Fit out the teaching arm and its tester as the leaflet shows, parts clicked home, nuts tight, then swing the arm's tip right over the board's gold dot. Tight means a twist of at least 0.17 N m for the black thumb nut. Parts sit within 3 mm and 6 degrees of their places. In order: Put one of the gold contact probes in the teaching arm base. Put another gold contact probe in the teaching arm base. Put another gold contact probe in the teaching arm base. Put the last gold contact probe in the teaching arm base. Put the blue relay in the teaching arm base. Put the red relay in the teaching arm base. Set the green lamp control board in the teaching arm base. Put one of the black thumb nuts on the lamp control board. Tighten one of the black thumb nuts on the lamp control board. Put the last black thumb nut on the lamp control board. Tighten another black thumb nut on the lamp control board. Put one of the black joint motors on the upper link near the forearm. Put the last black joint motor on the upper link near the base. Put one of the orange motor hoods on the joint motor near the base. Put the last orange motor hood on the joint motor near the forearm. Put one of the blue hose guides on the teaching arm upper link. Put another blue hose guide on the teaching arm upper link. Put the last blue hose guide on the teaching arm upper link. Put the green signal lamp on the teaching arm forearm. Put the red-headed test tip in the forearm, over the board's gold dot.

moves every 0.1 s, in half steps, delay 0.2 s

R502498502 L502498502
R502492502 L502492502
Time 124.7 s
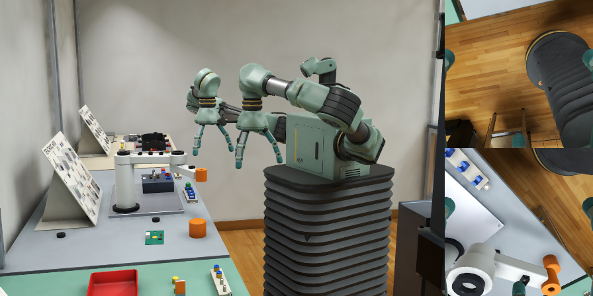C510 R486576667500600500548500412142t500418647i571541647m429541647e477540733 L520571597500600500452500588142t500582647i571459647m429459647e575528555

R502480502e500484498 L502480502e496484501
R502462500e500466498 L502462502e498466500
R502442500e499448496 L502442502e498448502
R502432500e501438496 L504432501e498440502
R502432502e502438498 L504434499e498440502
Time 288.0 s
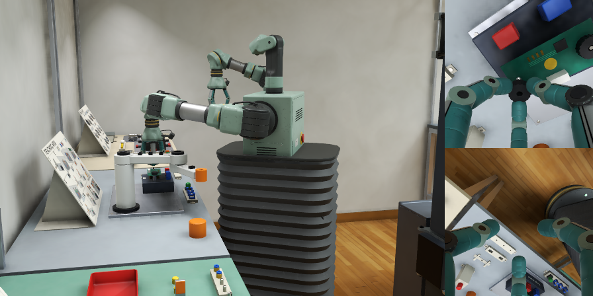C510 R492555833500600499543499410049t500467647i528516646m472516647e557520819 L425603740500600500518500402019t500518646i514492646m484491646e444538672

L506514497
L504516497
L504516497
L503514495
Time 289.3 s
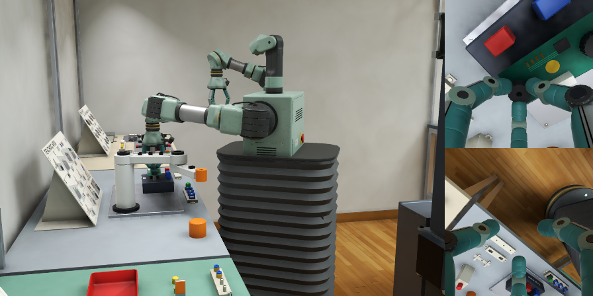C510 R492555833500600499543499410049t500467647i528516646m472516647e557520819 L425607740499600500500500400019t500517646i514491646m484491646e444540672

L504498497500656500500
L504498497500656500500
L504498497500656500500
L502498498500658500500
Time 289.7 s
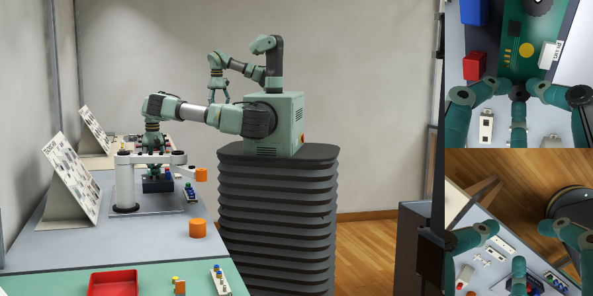C510 R492555833500600499543499410049t500467647i528516646m472516647e557520819 L425607740500600500428500431019t500517646i514491646m484491646e444538672

L502498498500658500500
L502498498500658500500
L504496497500656500500
L504496497500656500500
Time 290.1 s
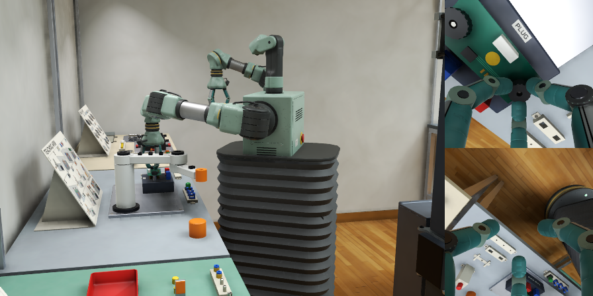C510 R492555833500600499543499410049t500467647i528516646m472516647e557520819 L425607740500600500400500508019t500518646i515492646m485491646e445537672

L504498497500656500500
L504498497500658500500
L504498497500658500500
L504496497500658498500
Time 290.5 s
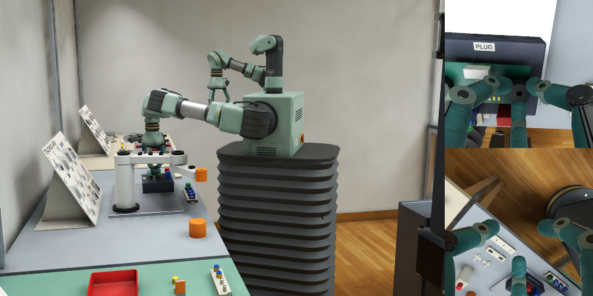C510 R492555833500600499543499410049t500467647i528516646m472516647e557520819 L425607740500600500440500580019t500518646i515492646m485491646e445535673

L504496497500656498500
L504496497500656500500
L504496497502656500500
L504496497502656500500
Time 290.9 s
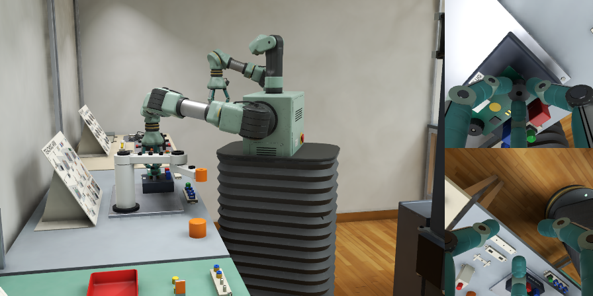C510 R492555833500600499543499410049t500467647i528516646m472516647e557520819 L425607740500600499520501598019t500518646i515492646m485491646e446534674

L504496497500656500500
L504496497500658500500
L504496497500658500500
L503496495500658500500
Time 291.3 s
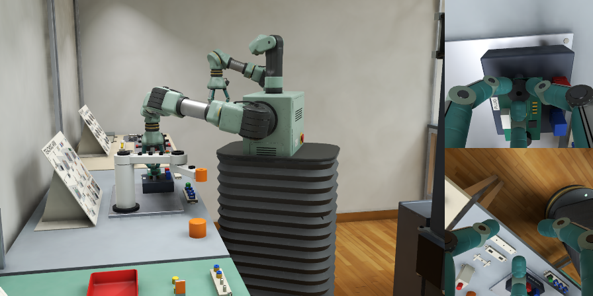C510 R492555833500600499543499410049t500467647i528516646m472516647e557520819 L425607740500600500586500551019t500518646i515492646m485491646e446533673

L503496495500648500500t500493497i489506495m509506495
L503496495500608500500t500498499i496502498m503502498
L503496495500556500500t500501500i501500500m500499500
L503494495500502500500t500502500i502500500m499499500
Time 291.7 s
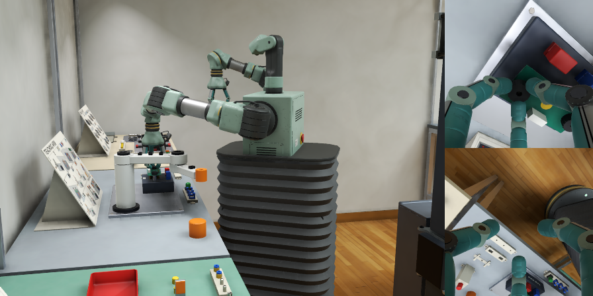C510 R492555834500600499543499410049t500467647i528516646m472516647e557520819 L425607740500600500595500469019t500518646i515491646m485491646e446533673

L503494495500460500500t500503500i503499500m498498500
L501496496500418500500t500504500i504499500m497498500
L502496498500384500500t500505500i506497499m496498499
L502498498500362500500i504498500m497498500
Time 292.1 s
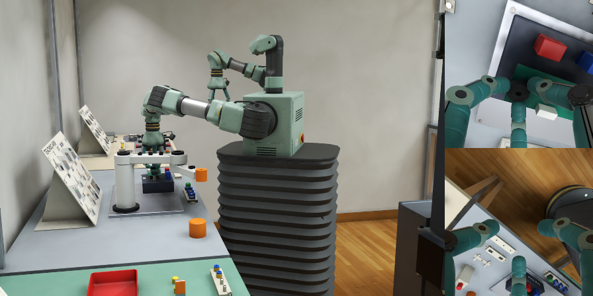C510 R492555833500600499543499410049t500467647i528516646m472516647e557520819 L426607740500600500589500454024t500520646i517490647m482489647e446532673

L502498498500352500500
L501498496500348500500
L501498496500346500500m499500500
L501496496500346500500
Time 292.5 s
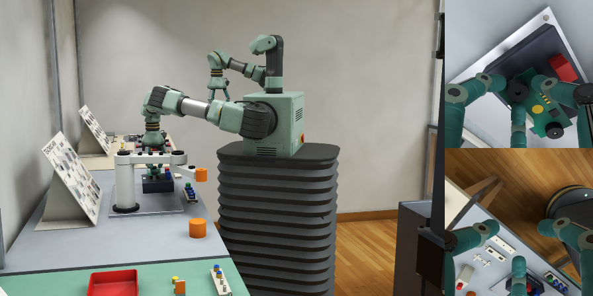C510 R492555833500600499543499410049t500467647i528516646m472516647e557520819 L426607740500600499598500518033t500525646i522488647m479487646e446533674

L501496496500346500500e498518502
L504496497500346502500
L504498497500346502500
L504498497500346502500
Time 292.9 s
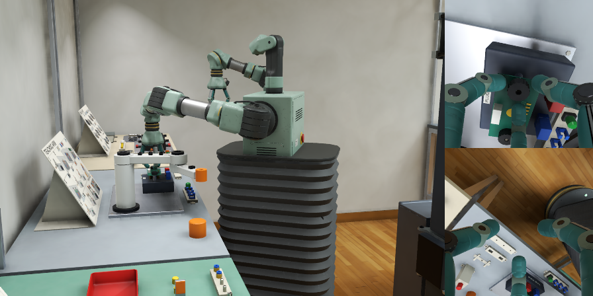C510 R492555833500600499543499410049t500467647i528516646m472516647e557520819 L425607740501600500553500585034t500525646i522487647m478487646e446533674

L501498496500344500500
L501498496500344500500
L501498496500344500500
L501498496500346500500
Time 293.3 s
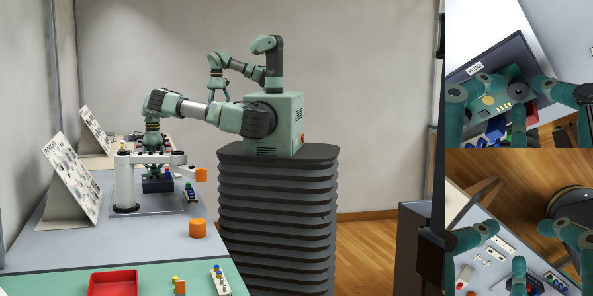C510 R492555833500600499543499410049t500467647i528516646m472516647e557520819 L426607740500600500473500596034t500525646i522487647m478487646e445535673

L501496496500346500500
L502496498500346500500
L504496497500346502500
L504498497500346502500
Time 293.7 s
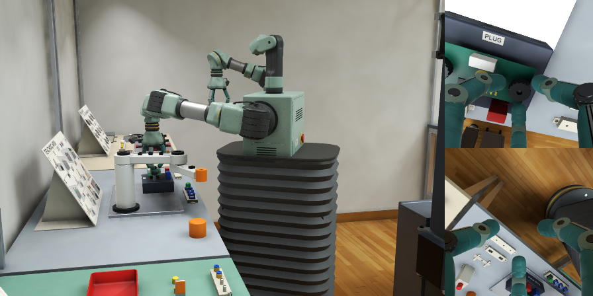C510 R492555833500600499543499410049t500467647i528516646m472516647e557520819 L425607740501600500411501545034t500525646i522487647m478487646e445536672

L503498495500346500500
L501498496500346500500
L502498498500346500500t500501500i499500500
L502498498500346500500t500497499i495503498m504503498
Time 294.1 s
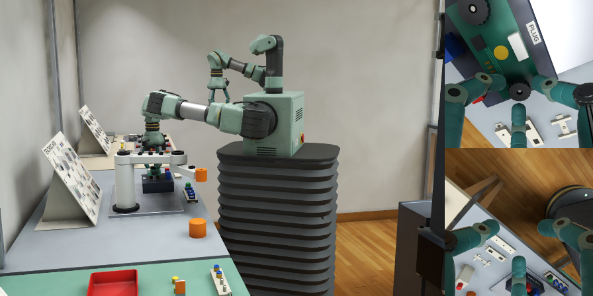C510 R492555833500600499543499410049t500467647i528516646m472516647e557520819 L425607740500600500407500464034t500525646i522487647m478487646e444537672

L504500497500352500500t500498500i497502500m502502500
L504500497500392500500t500497501i496502500m503502501
L501500496500436502500t500497501i497502501m502501501
Lt500496500i496502500m504502500
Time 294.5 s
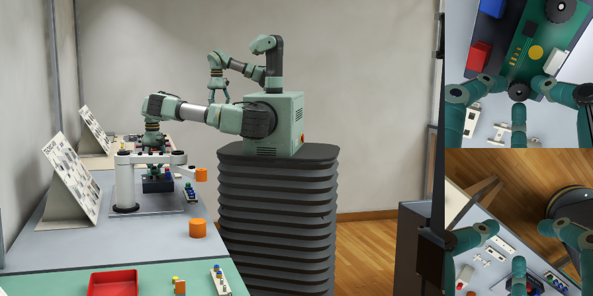C510 R492555833500600499543499410049t500467647i528516646m472516647e557520819 L425607740500600500463500407029t500523646i519489646m480489645e444539672

Lt500495500i496503500m505502500
Lt500495500i499500500m504502500
Lt500499500i498501499m501501499
Lt500496498i493504497m506504497
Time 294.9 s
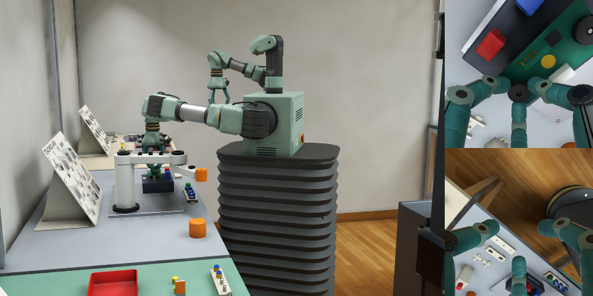C510 R492555833500600499543499410049t500467647i528516646m472516647e557520819 L425607740499600500490500400022t500519647i516491647m483490647e444539672

L504498497t500492496i487507494m511507494
L504498497500508500500t500490495i485509492m514508493
L504498497500548500500
L502496498500594500500
L502496498500630500500m514507493
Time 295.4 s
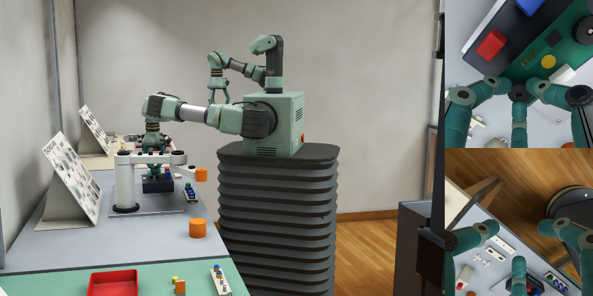C510 R492555834500600499543499410049t500467647i528516646m472516647e557520819 L425607740499600500488500401019t500517646i515491647m484491646e444539672

L502496498500646498500
L502496498500654500500m514506493
L502496498500656500500
L504496497502656500500
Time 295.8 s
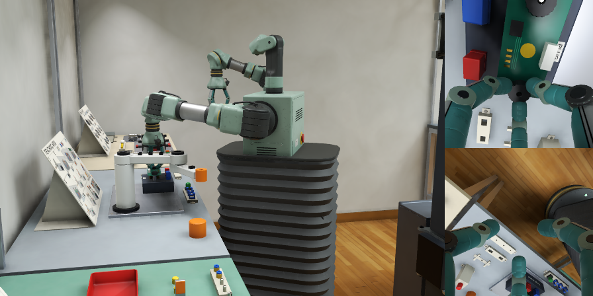C510 R492555833500600499543499410049t500467647i528516646m472516647e557520819 L425607740500600500430500429019t500518646i515492646m484492646e444538672

L503496495500656500500
L504496497500656500500
L504496497500658500500
L504496497500658500500
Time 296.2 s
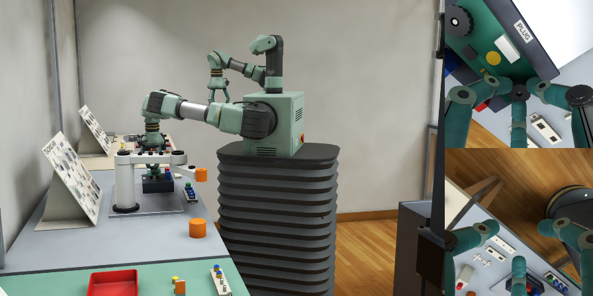C510 R492555833500600499543499410049t500467647i528516646m472516647e557520819 L425607740500600500400500504019t500518646i515492646m484491646e445537672

L504496497500658500500
L504496497500656500500
L504496497500656500500
L504496497500656500500
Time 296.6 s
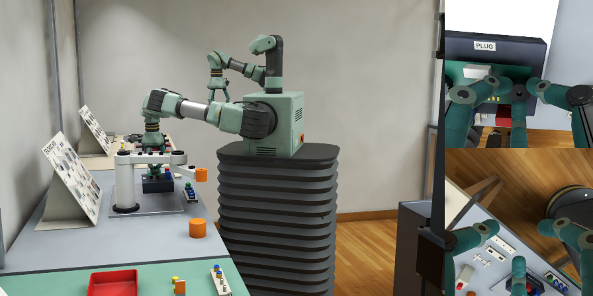C510 R492555833500600499543499410049t500467647i528516646m472516647e557520819 L425607740500600500437500578019t500518646i515492647m485491646e445535673

L504496497500658500500
L504496497500658500500
L504496497500658498500i486507492m512507493
L504496497500656498500
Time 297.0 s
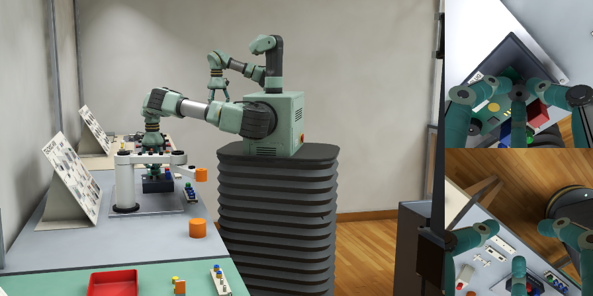C510 R492555833500600499543499410049t500467647i528516646m472516647e557520819 L425607740500600500517500599019t500518646i515492647m485491646e446534673

L503496495500656500500
L503496495500656500500
L503496495500650500500t500493497i489506495m509506496
L503494495500608500500t500498499i496502499m503502499
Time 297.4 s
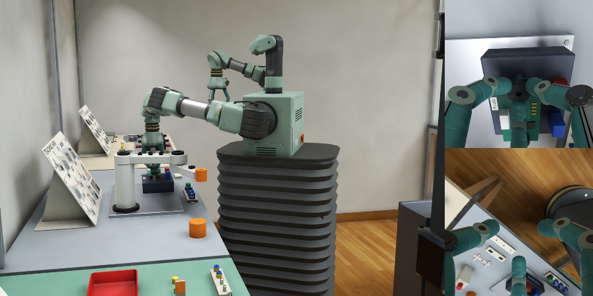C510 R492555834500600499543499410049t500467647i528516646m472516647e557520819 L425607740500600500585500553019t500517646i515491646m485491646e446534674

L503492495500558500500t500501500i501500500m499500500
L503494495500502500500t500502500i502499500m499499500
L503494495500460500500t500503500i503499499m498498499
L502496498500414500500t500504500i503499499m497498499
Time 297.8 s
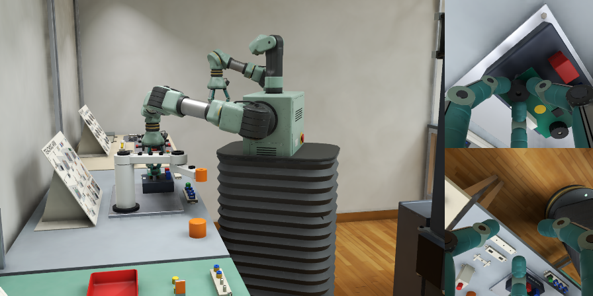C510 R492555834500600499543499410049t500467647i528516646m472516647e557520819 L425607740500600500600500501023t500519646i517490647m483490647e446533674

L502496498500378500500t500505500i505498499m496498500
L502498498500354500500i504498500
L501498496500342500500i502499500
L501498496500338500500m499499500
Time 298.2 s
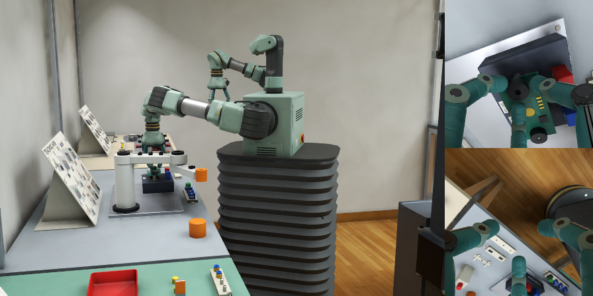C510 R492555833500600499543499410049t500467647i528516646m472516647e557520819 L426607740500600499590500544031t500524646i521488646m480488646e446533674

L501496496500336502500e498518500
L503496495500336502500
L503498495500336502500
L501498496500334500500
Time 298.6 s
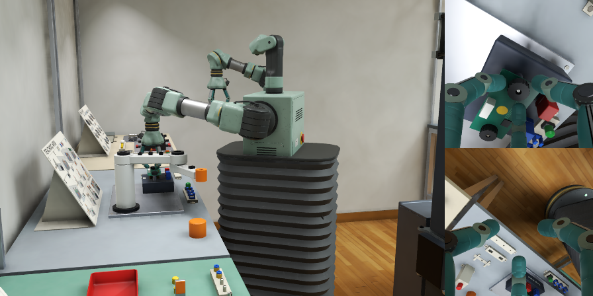C510 R492555833500600499543499410049t500467647i528516646m472516647e557520819 L425607740500600499524500597034t500525646i522488646m479487646e446534674

L502498498500334500500
L502498498500334500500
L502498498500336502500
L503496495500336502500
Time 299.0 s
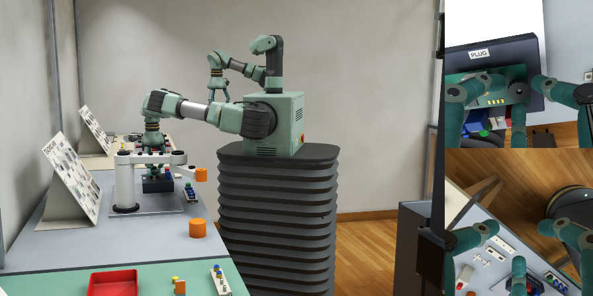C510 R492555833500600499543499410049t500467647i528516646m472516647e557520819 L425607740501600500440501580034t500525646i522488646m479487646e445536673

L501496496500336502500
L501496496500336500500
L504498497500336500500
L502498498500334500500
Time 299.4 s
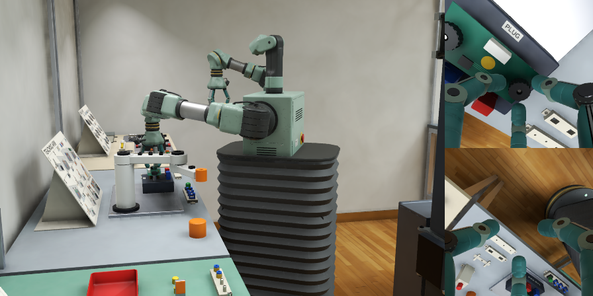C510 R492555833500600499543499410049t500467647i528516646m472516647e557520819 L425607740500600500400500504034t500525646i522488646m479487646e445536672

L504498497502334500500t500501500
L501498496500334500500t500497500i496502499m504503499
L503500495500344500500t500498500i498501500m502501500
L504500497500384500500t500496500i497502500m503502500
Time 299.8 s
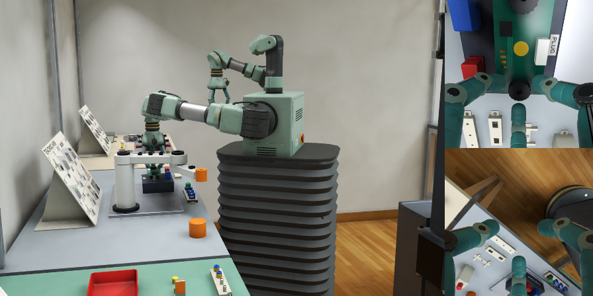C510 R492555834500600499543499410049t500467647i528516646m472516647e557520819 L425607740500600500434500425034t500525646i522488646m479487646e444538672

Lt500496501i497501501m503502501
Li497502501
Lt500495500i496502500m504502500
L501498496t500499500i495503500m501500500
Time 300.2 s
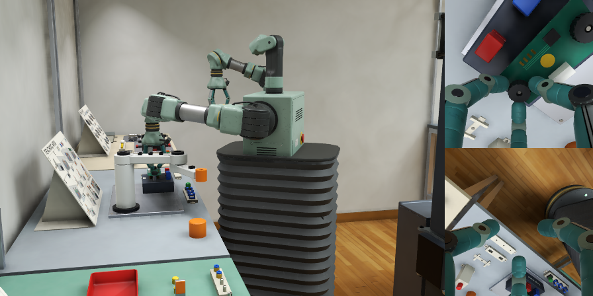C510 R492555833500600499543499410049t500467647i528516646m472516647e557520819 L426607740500600500488500401025t500520647i518490647m482490647e444539672

Li495503500
Lt500496499i497501499m504503499
Lt500492497i493504496m509506496
Lt500490496i491505494m512507494
Lm511507494
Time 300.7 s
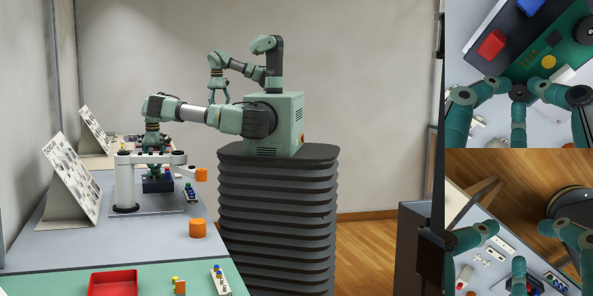C510 R492555833500600499543499410049t500467647i528516646m472516647e557520819 L426607740500600500490500401021t500518647i515491647m483490647e444539672

L502498498500524500500i491505495m510507495
L502498498500570500500
L502496498500612500500
L502496498500640500500
L502496498502650500500
